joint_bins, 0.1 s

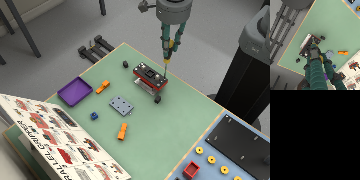R joints -18 82 17 107 -17 65 111, 358 -245 237, 1 0 -100, 21 98 0, 31. Torso joints 753. Base. Camera 840 80 809, -40 -41 -82, -69 72 -3

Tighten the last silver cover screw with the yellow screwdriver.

129 127 126 128 128 129 117 44 128 128 128 128
